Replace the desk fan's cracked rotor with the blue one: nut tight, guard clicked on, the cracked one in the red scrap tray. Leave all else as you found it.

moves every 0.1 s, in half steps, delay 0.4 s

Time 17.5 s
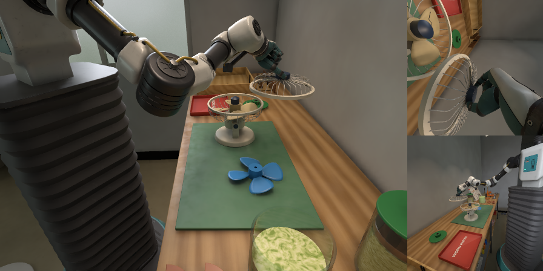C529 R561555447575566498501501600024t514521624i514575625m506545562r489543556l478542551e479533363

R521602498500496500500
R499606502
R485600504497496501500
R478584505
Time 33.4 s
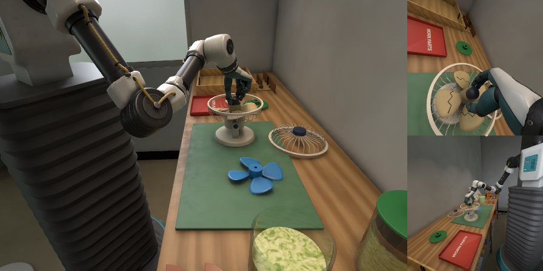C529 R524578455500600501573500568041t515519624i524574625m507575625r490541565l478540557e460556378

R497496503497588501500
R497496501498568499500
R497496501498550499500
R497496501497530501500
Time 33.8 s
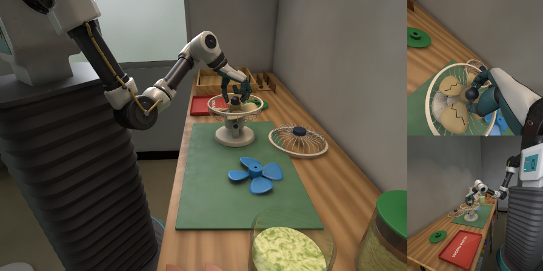C529 R524578455500600501600500496040t515519624i524574625m507575625r490541566l478540559e447565406

R497496501497514501500
hold
hold
Rt500504500i500497500m500497500
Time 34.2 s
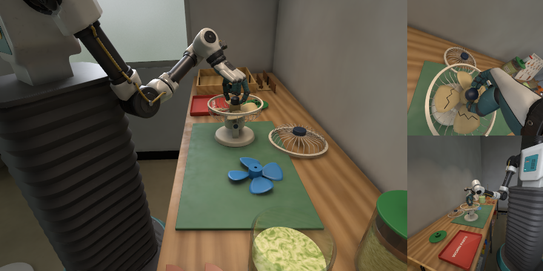C529 R524578455500600501584500446040t515519624i524574625m507575625r490541566l478540559e447562421

R498496499500498500500t500505500i500495500m500495500
Rt500505500m500495500
Rt500504500i500495500m500495500
R497498501500498500500t500504500i500495500m500495500
Rt500499500m500495500
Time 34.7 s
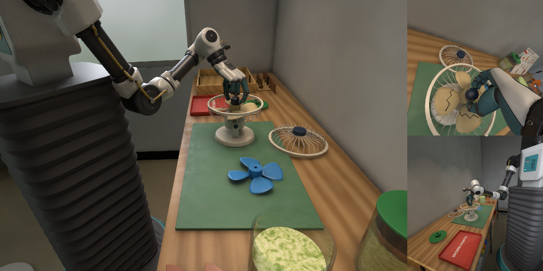C529 R524578455500600500581500441039t515520624i524574625m507574625r490541566l478540559e448562423

R497498501501496498500i500501500m500495500
R497498501501492498500t500505499i500498499m500499499
R496496500500478500500t501512498i499495499m499497498r500500498l501500498
R496496500500458500500t501514497i499493499m499495498r500500497
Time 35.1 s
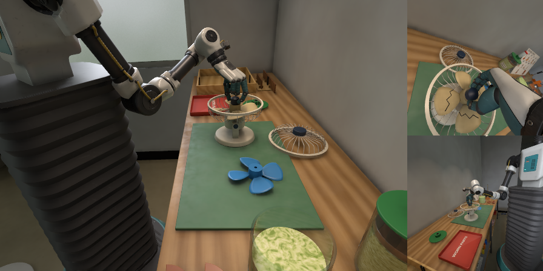C529 R524578455500600500582500442028t515525625i524568625m507568625r490541566l478540559e448562422

R498496499500430500500t500510498i499494499m500495498l501500497
R498496499500406500500r500500497
R498496499500394500500i499493498r500500497l501500498
R498496499502392501500t500511497m500495498r500500497l500500498
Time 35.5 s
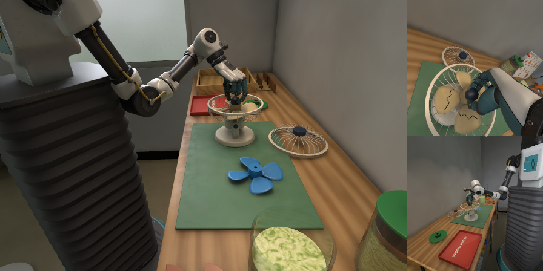C529 R524578455500600500586500449026t515526624i524568625m506566625r490541566l478540559e447562421

R497496501502394501500t500513497i499492498m500494498r500500497l500500498
R497496501500394500500t500514496l500500498
R496496500500396500500r500501497l500501498
R496496500502396501500i499491498l500501498
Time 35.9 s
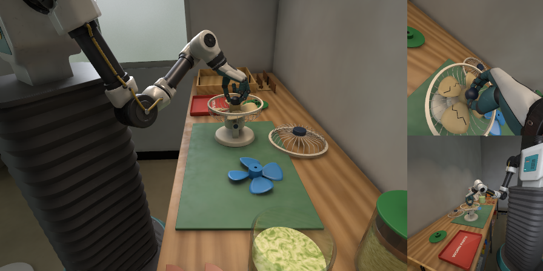C529 R525578455500600499600500508025t515526624i524568626m506566625r490540562l479540556e448565403

R496496500501398503500t500512497m500493498r500501498l500501498
R496496500501402503500
R496496500501404503500
R496498500499406502500t503512497r500501499l500501499
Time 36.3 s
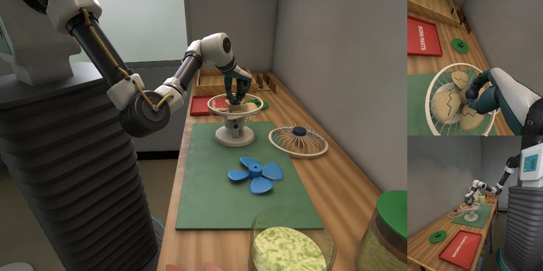C529 R525578455501600499566500575025t515527624i524568625m506566625r490540559l479540553e463554376

R496496500499408502500
R496496500499418502500
R495496497499432502500
R495496497499450502500
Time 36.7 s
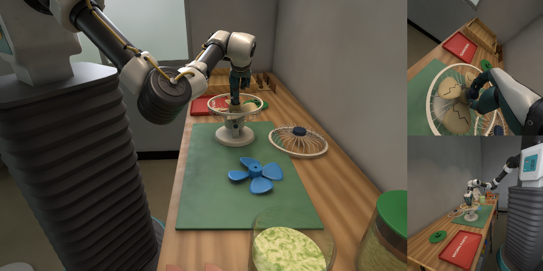C529 R525578455501600500500500600025t513527624i524568625m506567625r490541557l478541551e476541371

R495496497499466502500
hold
hold
R496496498500500500500t503515496i499493498r499501499
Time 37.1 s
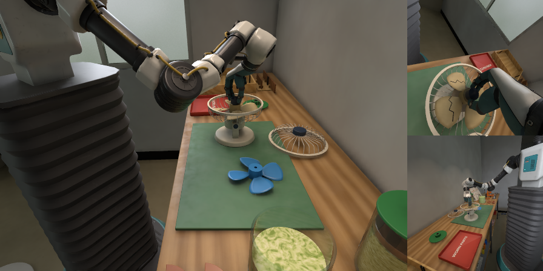C529 R525578456501600500445500583025t514526624i524567625m506566625r490542556l478542551e481542386

hold
hold
hold
hold
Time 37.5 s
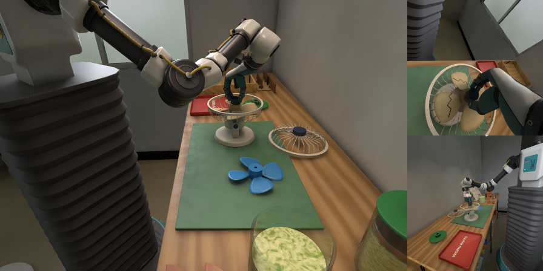C529 R525578456500600501433499574025t514526624i524566625m506565625r490542556l478542551e482542391

R495496497497504501500t502507499i499496499m500497499
R495496497497508501500t499500500i500500501m500499500
R495496496497522501500t500498500i500502500m500502500
R495498496497542501500t501496500i500504500m500504500
R497498497497572501500t502494500i500507500m500509500r500499502l500499501
R499498497498594499500t501495500i500506500m500509500r500498506l501498505
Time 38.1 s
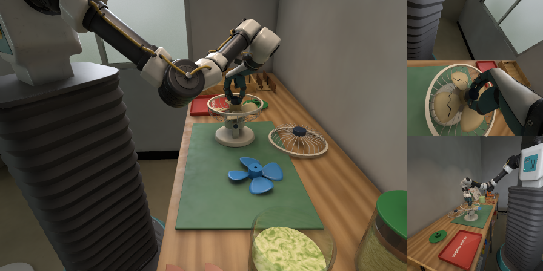C529 R525578456500600501433499574025t514526624i524567625m506565625r489543556l478542550e482542391

R498496499500600500500t501498500m500505500r500499504l501499504
R497496501502598501500m500501500r501497504l501499506
R497498503501598498500m500499500r500499505
R497498503501598498500l500499504
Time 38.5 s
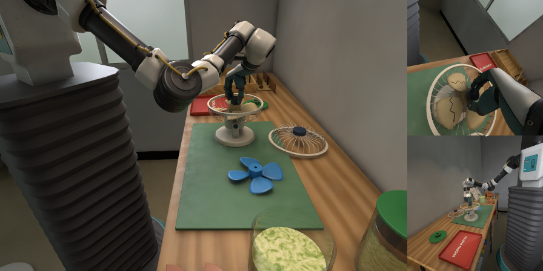C529 R524578455500600500457500591034t514521624i523571626m506570625r490543556l478542551e480542381

R499498502500602500500r500501503
R500498500498604499500
R499498502498606499500r500500501
R498498504498608499500
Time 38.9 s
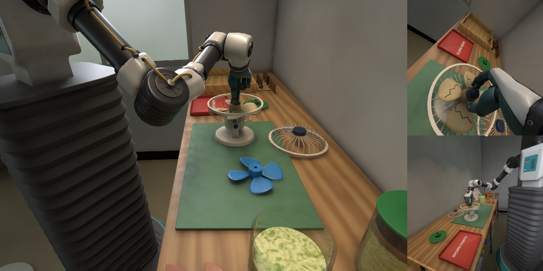C529 R524578455500600500527500596041t515519624i524574626m506575625r490539562l479540557e473543369

R497498501497610501500
R497498501497610501500
R497498503496606500500
R497498503496588500500
